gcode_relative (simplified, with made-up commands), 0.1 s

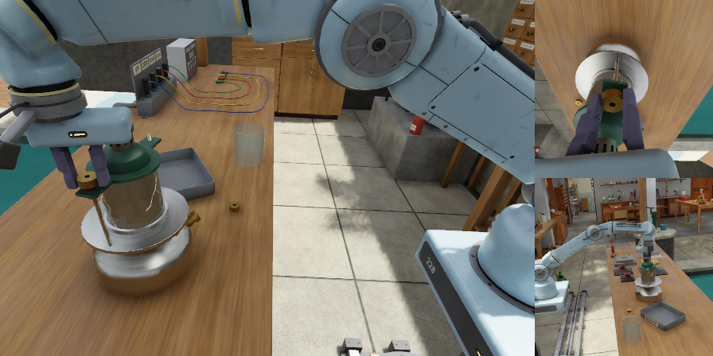R 745 24 236, 0 1 -100, 97 25 1, 25. Base. Camera 504 343 460, -1 -84 -55, -100 -2 5

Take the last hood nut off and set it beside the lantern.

G91 G1 X-1.2 Y2.2 Z0.0 A0.0 B0.1 C11.9 S14.9
